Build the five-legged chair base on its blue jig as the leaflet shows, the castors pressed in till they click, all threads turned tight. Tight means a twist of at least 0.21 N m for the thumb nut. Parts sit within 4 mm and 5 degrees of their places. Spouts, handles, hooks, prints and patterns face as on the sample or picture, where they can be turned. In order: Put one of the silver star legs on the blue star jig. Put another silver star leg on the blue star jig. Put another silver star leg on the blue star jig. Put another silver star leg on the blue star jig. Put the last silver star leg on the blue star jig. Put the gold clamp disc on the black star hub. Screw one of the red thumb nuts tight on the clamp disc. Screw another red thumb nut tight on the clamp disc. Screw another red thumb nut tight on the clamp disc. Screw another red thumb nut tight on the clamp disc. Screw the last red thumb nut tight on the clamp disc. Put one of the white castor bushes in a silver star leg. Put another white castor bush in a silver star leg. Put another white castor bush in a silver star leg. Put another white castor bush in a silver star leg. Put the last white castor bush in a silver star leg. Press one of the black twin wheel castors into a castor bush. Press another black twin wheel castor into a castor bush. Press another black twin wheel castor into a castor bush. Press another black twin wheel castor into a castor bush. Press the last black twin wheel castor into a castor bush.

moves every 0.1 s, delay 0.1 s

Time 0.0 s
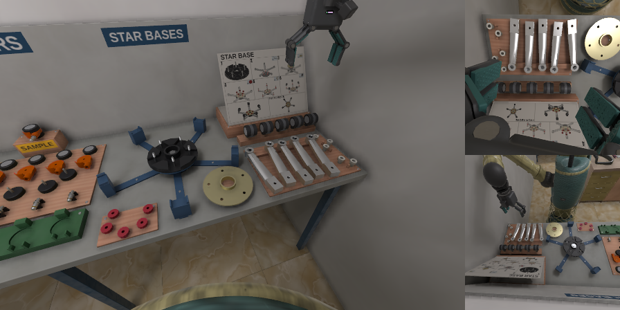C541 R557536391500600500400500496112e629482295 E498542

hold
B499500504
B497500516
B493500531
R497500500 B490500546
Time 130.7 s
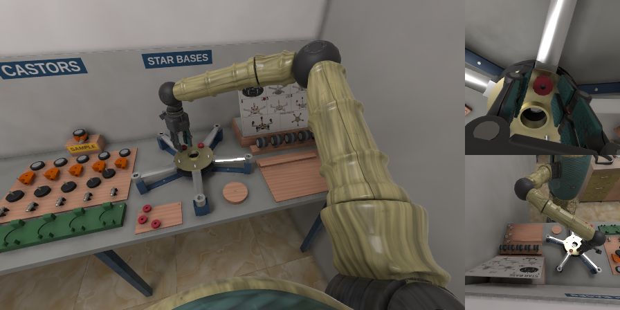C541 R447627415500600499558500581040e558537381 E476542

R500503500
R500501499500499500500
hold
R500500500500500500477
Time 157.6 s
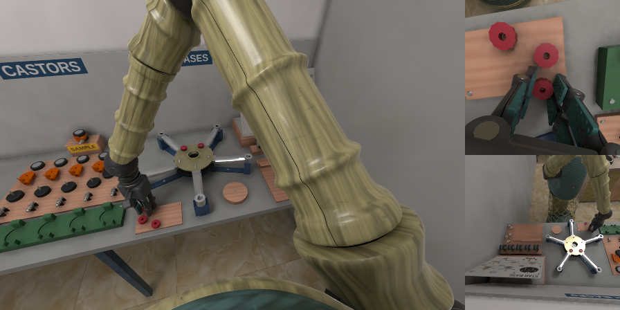C541 R423648348501600500402501518026e493493340 E476542

R512476511500488500500e531492511
R519475519500484500500e542494518
R525477526500482500500e547497521
R527480528500481499500
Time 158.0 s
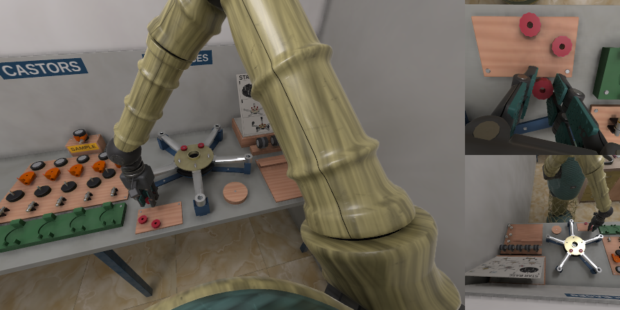C541 R428638353500600500400500501026e506489345 E476542

R528482529500481499500
R528484530500481500500
R529485530500481500500e547507517
R530486530500482499500e546508516
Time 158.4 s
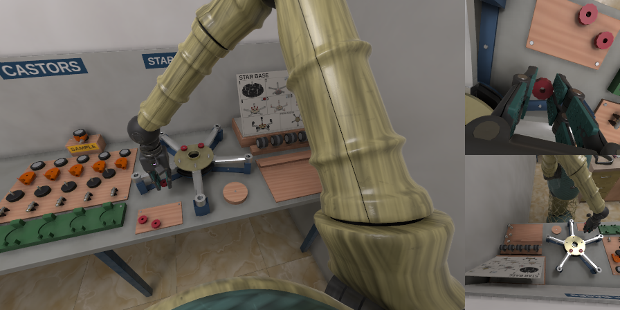C541 R440630366500600500404500471026e527489353 E476542

R529486530500482499500e544508513
R529487530500481500500e543509511
R530487530500481500500e542510509
R530487531500482499500e540510508
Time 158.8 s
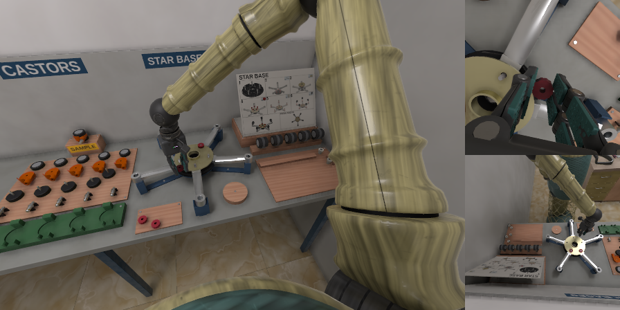C541 R453624379500600500416500445026e547493359 E476542

R529488531500482499500e538511507
R529489530501481500500e536512505
R529490529501481500500e535513504
R527492527500482499500e530513504
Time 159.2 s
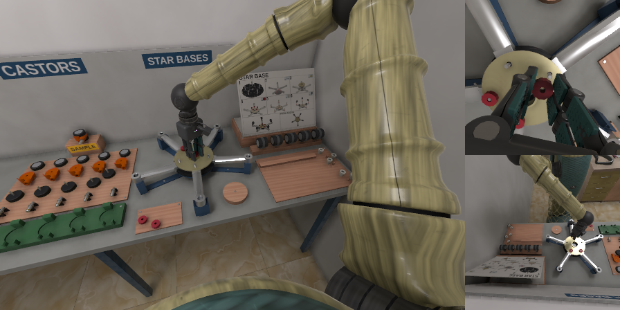C541 R468617395500600500438500421026e569500362 E476542

R519498521500485499500
R511503514500485500500
R505502506501472500500
R501500501501458500500e512517508
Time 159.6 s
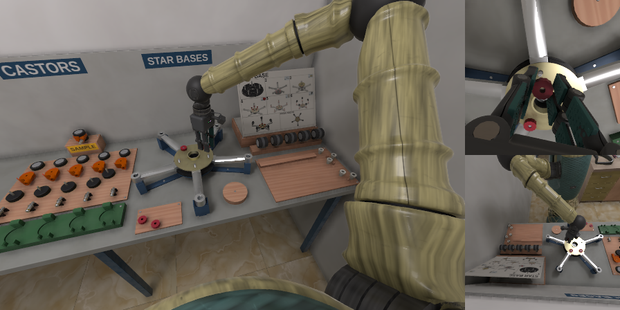C541 R476617403500600500462500407026e577505364 E476542

R500500499500452500500
R500501500500451500500e511519508
R499500500500450500500
R499499499500450500500e508518507
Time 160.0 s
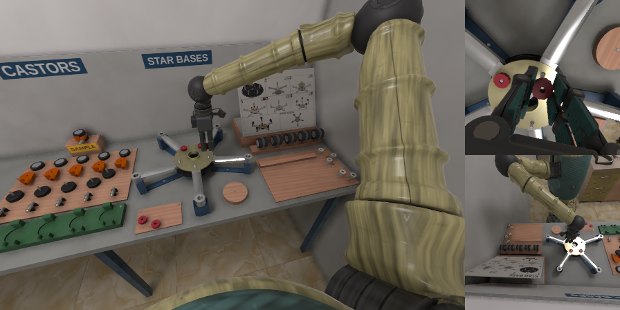C541 R476617403500600500534500406026e582513367 E476542

R499500499500450500500
R500500500500451500500e508516506
R500500500500451500500
R500500499500454500500e506514504
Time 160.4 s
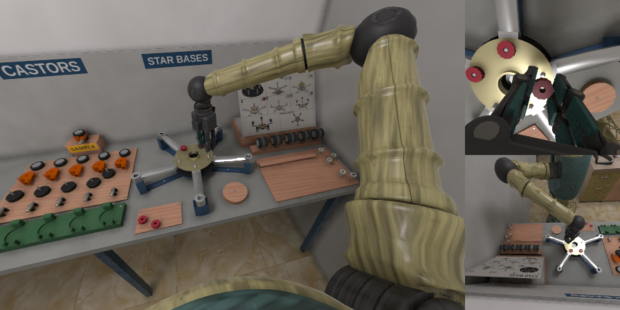C541 R476617403500600500590500456026e585521370 E476542

R499500499500471500500
R500500500500490500500
hold
hold
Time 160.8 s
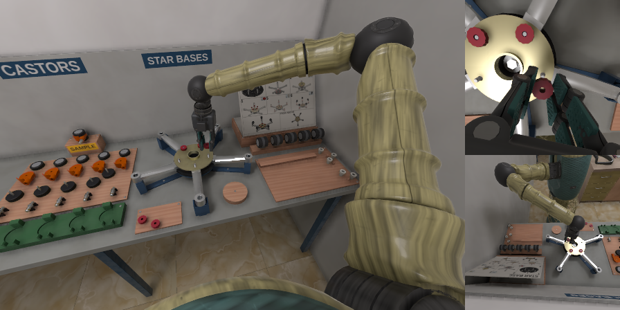C541 R476617403500600500599500490026e586523371 E476542

hold
hold
R499506500
R499512500
R500516500
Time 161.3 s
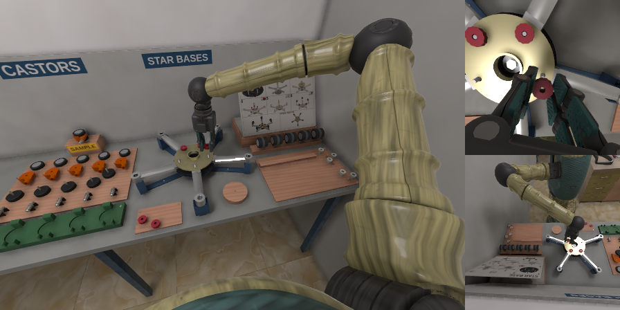C541 R476619403500600500599500490026e586523371 E476542

R500515500
R500512499
R500510499
R500510500e498508504
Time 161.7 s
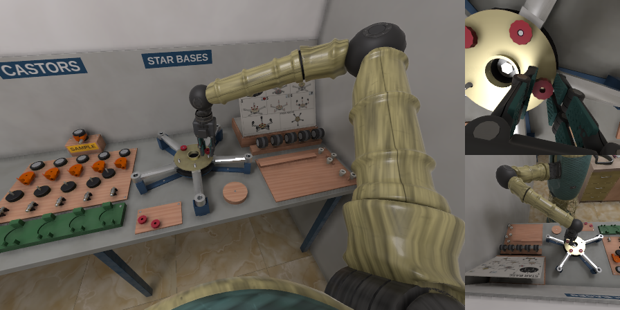C541 R476625403500600500599500490026e585525372 E476542

R500511500500503500500
R500507500500521500500
R500502499500541500500e495489497
R500500500500549500500e494489497
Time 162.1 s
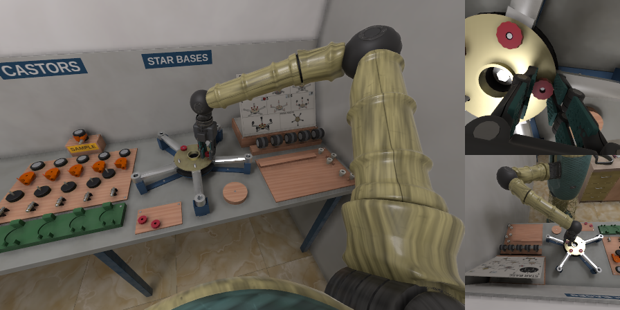C541 R476629403500600500591500459026e583525373 E476542

R500500499500551500500
R500500499500551500500e493485495
R500500499500551500500
R500500499500551500500e491485495
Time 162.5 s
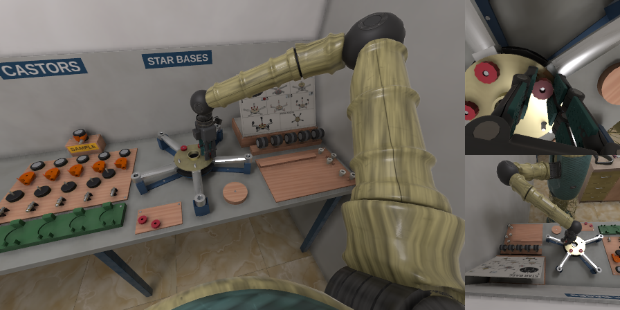C541 R476629403499600500536500407026e580518371 E476542

R500500499500551500500
R500500499500551500500e488484494
R500500499500552500500
R500500499500554500500e485481492
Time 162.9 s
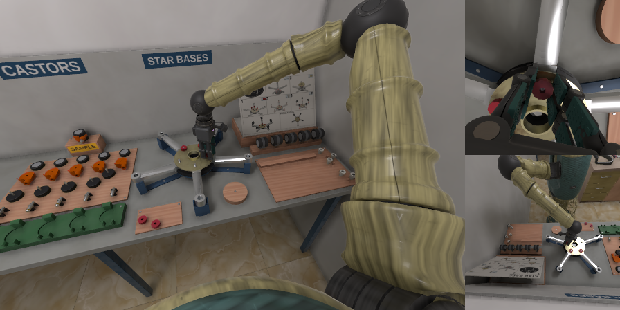C541 R476629403499600500469500405026e576513369 E476542

R500500499500554500500
R500500499500553500500e482480491
R500500499500553500500
R500500499500554500500e478479489
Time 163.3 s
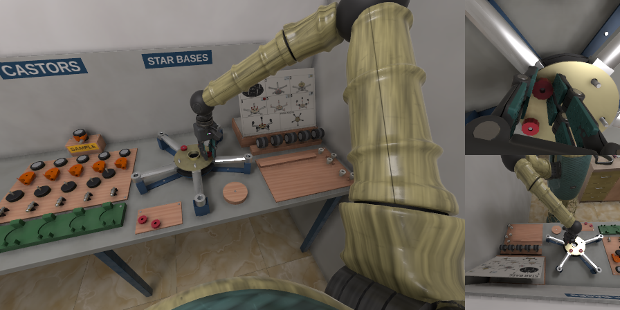C541 R476629403500600500405500468026e566502364 E476542

R499499499500554500500
R499499499500553500500e474478486
R499499499500553500500
R499499499500553500500e471479484
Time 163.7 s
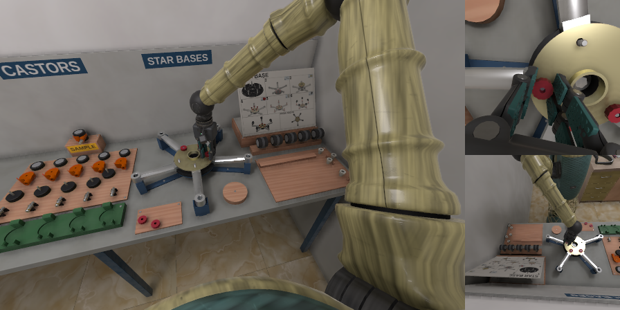C541 R476629403500600500412500548026e555492358 E476542

R499499499500553500500
R499499500500554500500e467481482
R499499500501554500500
R499499500501554500500e464484481
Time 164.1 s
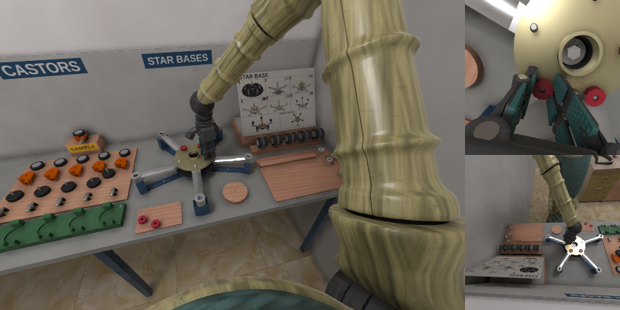C541 R476629403500600500466500594026e544486353 E476542

R499499500501553500500
R500499500501538500500
R500499500501516500500
hold
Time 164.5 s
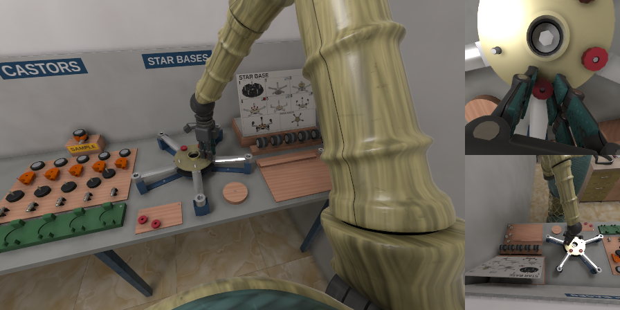C541 R476629403500600500531500595026e530481345 E476542

hold
R499499500500500500514
hold
hold
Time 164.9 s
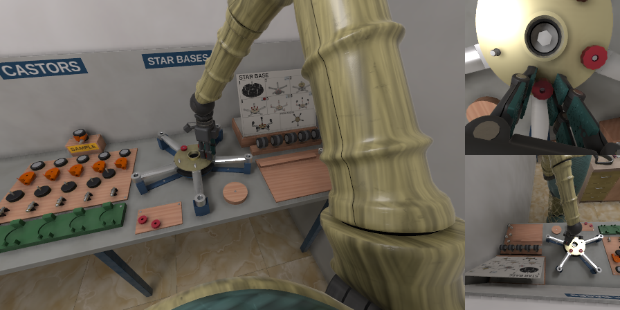C541 R476629403500600499531501595041e529481345 E476542

hold
R500499500501498500500
R501494500500491500500
R501491499499481499500e519501504
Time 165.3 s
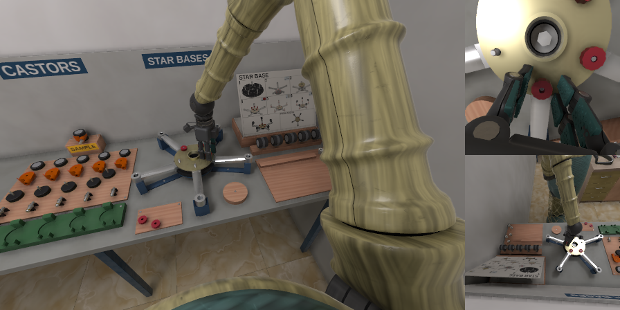C541 R476629403500600500528500596040e529481345 E476542

R501494499499466499500e528506512
R500499500500453500500e534512517
R499501500500447501500
R500500499499446500500e536518519
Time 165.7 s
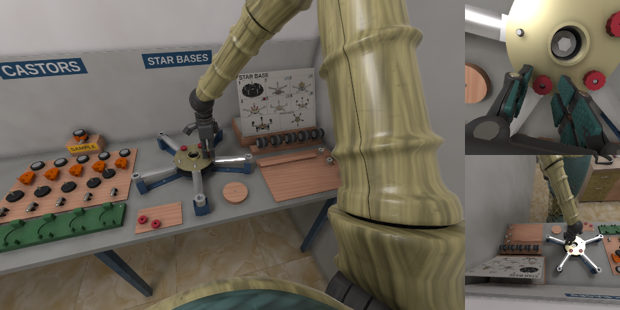C541 R476627403501600500471500596040e540483349 E476542

R500499500500446500500
R500500500500447500500e533521518
R499500500500446500500
R500501500499446500500e529524516
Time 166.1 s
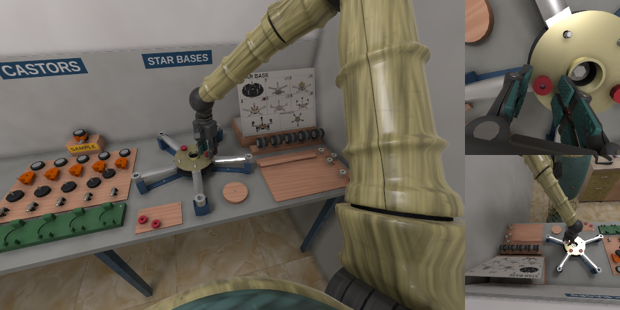C541 R476626403500600500406500533040e559494359 E476542

R499500499499447500500
R499500499500447500500e525524514
R500500500500447500500
R500500500499446500500e521523511
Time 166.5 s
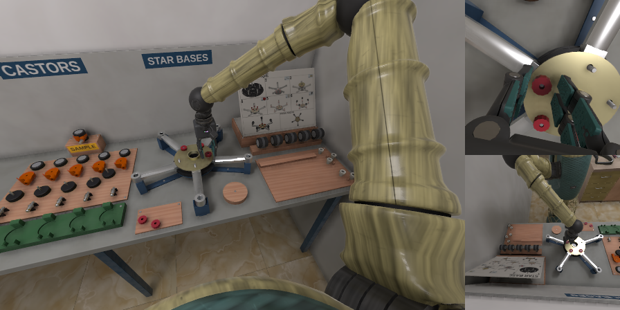C541 R476626403501600500407501462040e567501363 E476542

R500500500499446500500
R500500500500446500500e517520509
R499500499500447501500
R499500499500448501500e513519507
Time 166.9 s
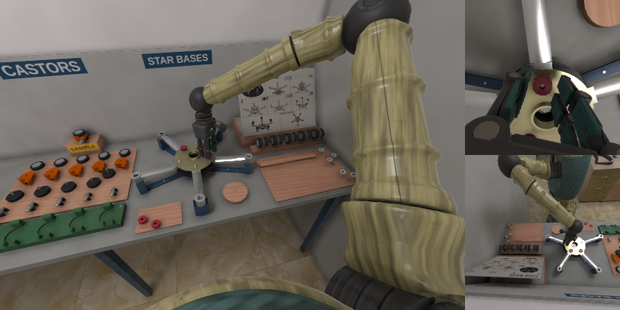C541 R476626403500600500465500406040e575511368 E476542

R500500499500449500500
R500500500500449500500e510517506
R499500500500449500500
R500501500499449500500e507517506
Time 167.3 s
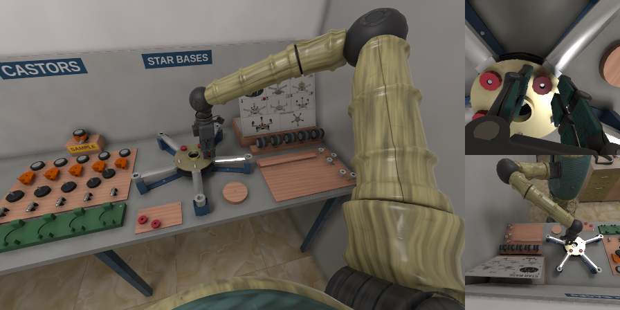C541 R476626403500600500542500409040e581519370 E476542

R500500499499449500500
R499500499500449500500e508515504
R499499500500449501500
R500500500500449500500e506514504
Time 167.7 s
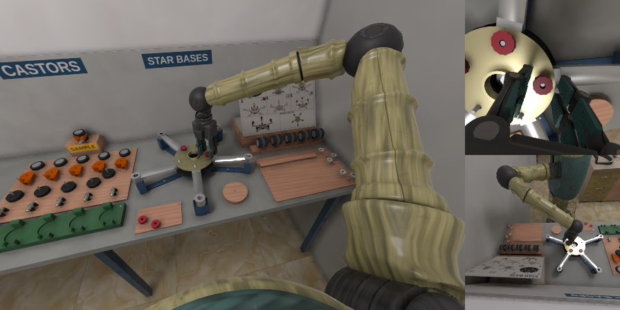C541 R476626403500600499597500475040e585527373 E476542

R500502500500458500500
R499507499500471501500
R500507499500484501500
R500503500
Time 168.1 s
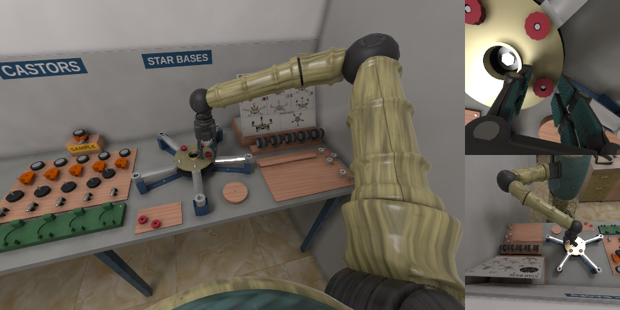C541 R476628403500600500597500522040e586531374 E476542

hold
R499500499501500500477
hold
hold
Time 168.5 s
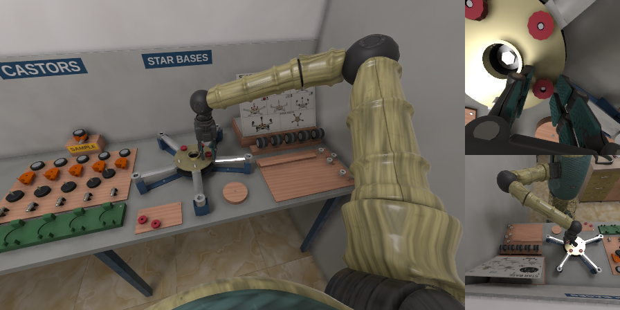C541 R476628403500600500597500523028e586531374 E476542

hold
hold
R499499499500514500500
R499499499500534500500e497495499
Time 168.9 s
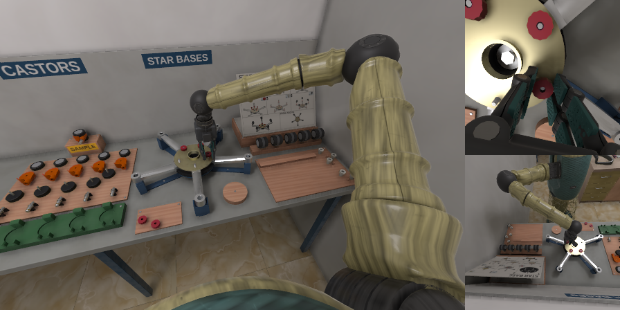C541 R476628403500600500598500520026e586530374 E476542

R499499499500546500500
R500499499500550500500e495489497
R500499499500550500500
R499499499500551500500e494487496
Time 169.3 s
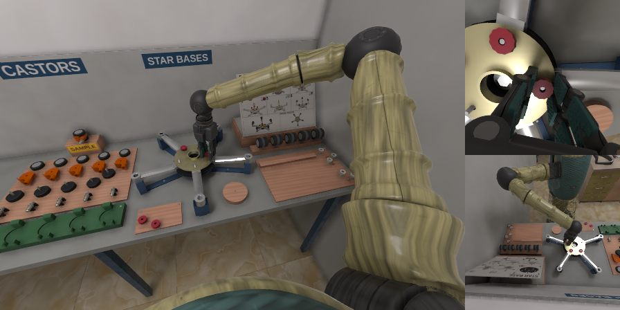C541 R476628403500600500588500453026e584527373 E476542

R499499499500551500500
R499499499500552500500e493486496
R500499499500552500500
R500499499500552500500e491484495
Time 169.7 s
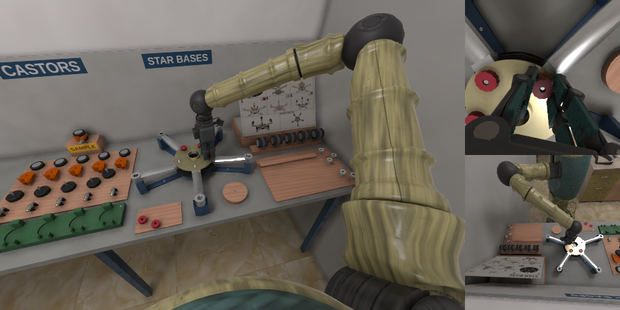C541 R476629403500600500519500402026e580519371 E476542

R500499499500552500500
R500499499500553500500e488483493
R500499499500553500500
R500499499500552500500e486482493
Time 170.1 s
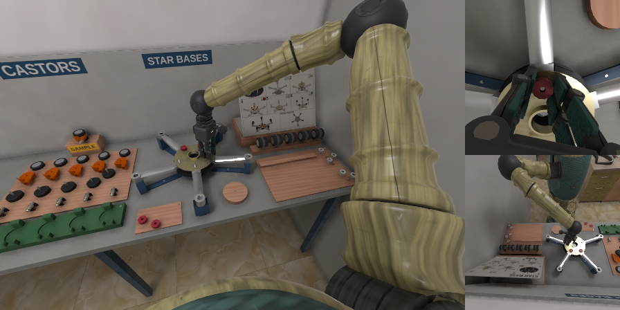C541 R476628403500600500442500418026e574511368 E476542

R500499499500552500500
R500499499500553500500e483480491
R500499499500553500500
R500499499500553500500e479479489
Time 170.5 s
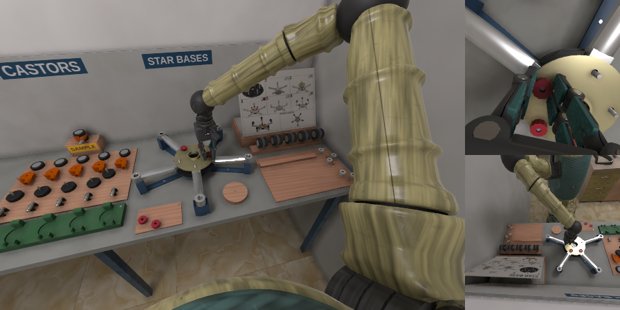C541 R476629403500600500401500485026e567502364 E476542

R500499499500552500500
R500499499500552500500e475479486
R500499499500553500500e473479486
R500499499500553500500e471479485
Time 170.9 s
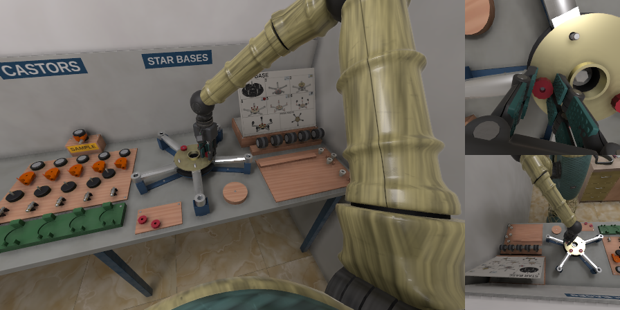C541 R476629403500600500415500553026e559495360 E476542

R500499499500553500500
R500499500500552500500e467482482
R500499500500552500500e467484482
R500499500500552500500e466485482
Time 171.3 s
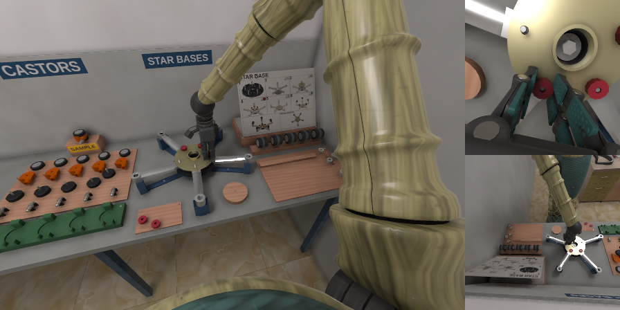C541 R476629403500600500490500599026e542485351 E476542

R500499500500544500500
R500499500500524499500e483494491
hold
hold
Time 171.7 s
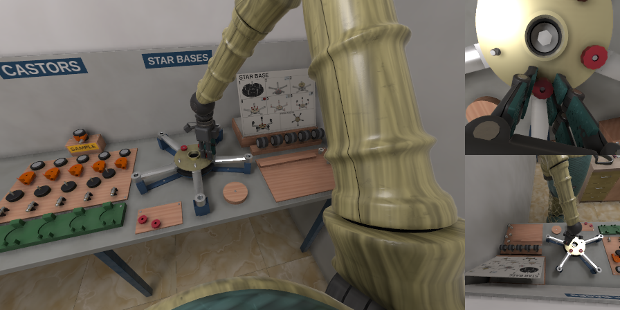C541 R476629403500600500531500595026e534482347 E476542

R500499500500499500514
hold
hold
hold
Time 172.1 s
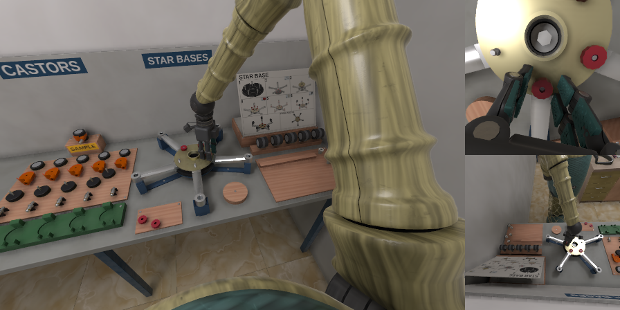C541 R476629403500600500530500595040e534482347 E476542

hold
R500496499500494500500
R500492499500485499500
R500493499500470499500e522505509
R499498500499455500500e533513517
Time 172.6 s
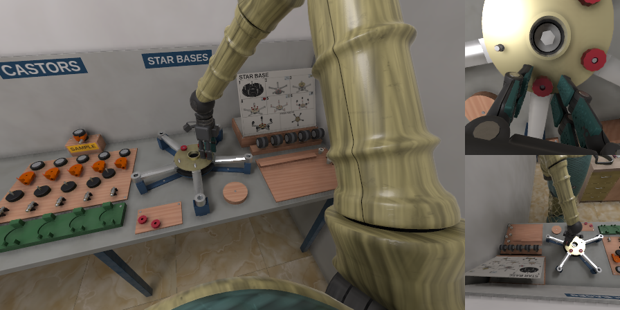C541 R476627403501600500514500599040e539482349 E476542

R500501501499448500500e537517520
R500501500500447500500
R500499499500447500500e533520517
R499499499499446500500
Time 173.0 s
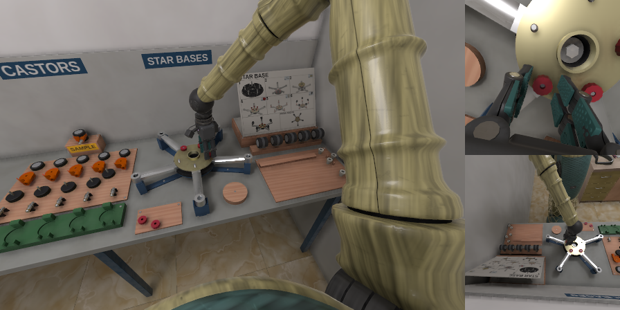C541 R476627403501600500448501585040e550488354 E476542

R500500500499446500500e530524516
R500501501500447500500
R500500499500447500500e525523514
R499499499499446500500
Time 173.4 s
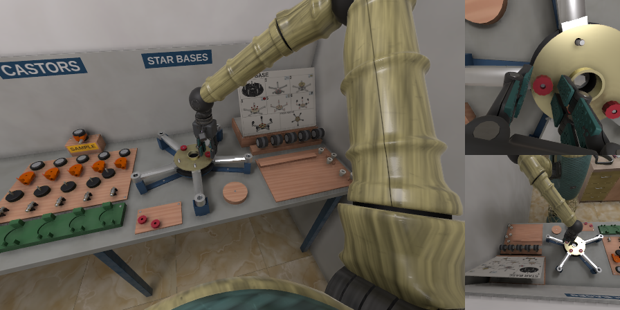C541 R476626403501600500400501509040e566500363 E476542

R500500500499446500500e521523512
R499501500500447501500
R499500499500446501500e518521509
R500500499500446500500
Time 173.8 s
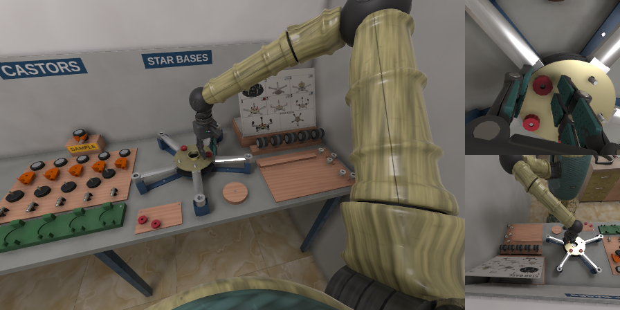C541 R476626403500600500426500433040e575510367 E476542

R500500500500447500500e513520508
R499500499499448500500
R500500499499449500500e511518506
R499500500500448500500
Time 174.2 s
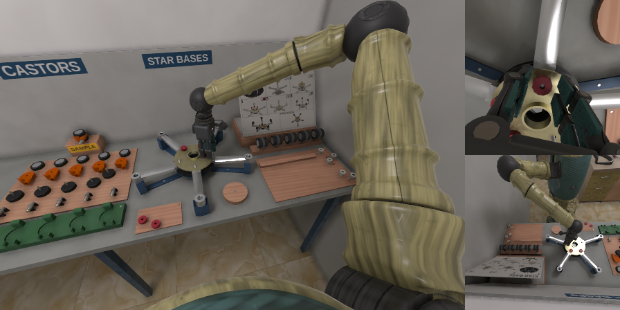C541 R476626403500600499488500401040e579516370 E476542

R499500500500449500500e509516505
R500499499500449500500
R500500499500449501500e508515504
R500500500500449500500
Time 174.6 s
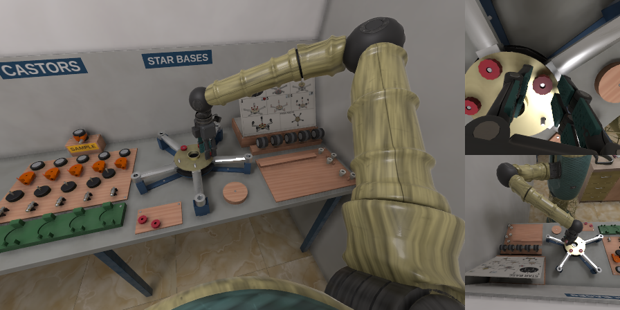C541 R476626403500600500563499422040e583523372 E476542

R500500500500449500500e506514504
R499500499499449500500
R499502499499454500500e504512504
R500506500500468500500
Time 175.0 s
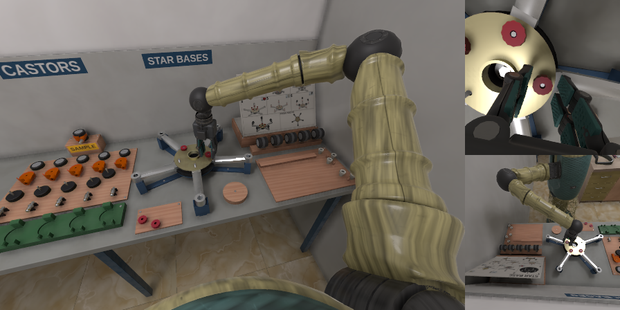C541 R476626403500600499600500498040e586530374 E476542

R500507500501481501500
R499504500
R500501500500498500500
R500500499
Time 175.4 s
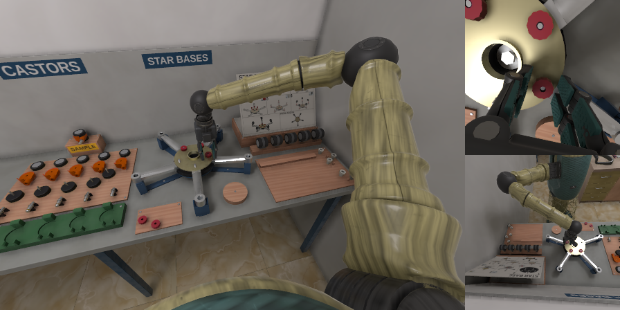C541 R476629403500600500597500523040e586532374 E476542

R499500499500501500477
hold
R500499500500500500500
hold
